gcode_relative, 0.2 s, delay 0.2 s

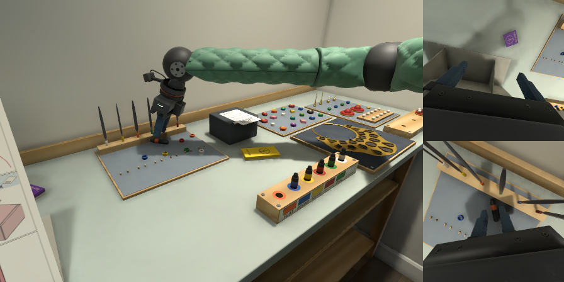R 931 -81 53, 29 23 -93, 63 -78 0, 26. L 818 333 237, 0 0 -100, 0 -100 0, 110. Base. Camera 297 182 349, 73 -52 -45, -58 -81 -1

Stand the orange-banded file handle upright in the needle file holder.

T1 G91 G1 X-0.2 Y0.0 Z-12.8
T2 G91 G1 X-0.3 Y0.0 Z0.3
